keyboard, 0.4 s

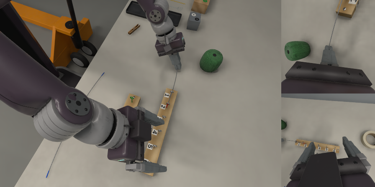R 52 403 75, 69 72 -5, -2 -5 -100, 94. L 165 551 405, 45 84 -31, -86 50 10, 0. Camera 577, 3 89 45, 100 -3 0

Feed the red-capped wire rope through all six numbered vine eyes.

L> a4 r22 s3 i12 l7
